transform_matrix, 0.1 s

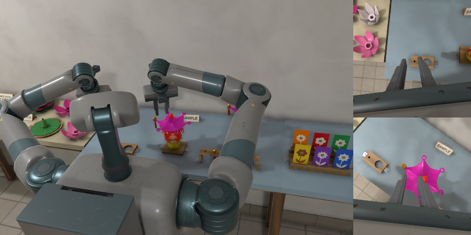R 598 79 227, 37 19 -91, 45 -89 0, 29. L 567 330 220, 41 7 -91, 18 -98 0, 30. Base. Camera -435 -322 928, 79 26 -56, 26 -96 -8
right matrix: 0.809 0.452 0.375 0.598 0.411 -0.892 0.189 0.079 0.420 0.001 -0.908 0.227; gripper: 0.029
left matrix: 0.892 0.181 0.414 0.567 0.166 -0.983 0.072 0.330 0.421 0.004 -0.907 0.220; gripper: 0.030
base: 0.000 0.000 0.000

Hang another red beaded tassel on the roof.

right matrix: 0.840 0.389 0.378 0.578 0.354 -0.921 0.161 0.013 0.411 -0.001 -0.912 0.226
left matrix: 0.892 0.181 0.414 0.567 0.166 -0.983 0.073 0.330 0.420 0.003 -0.907 0.220
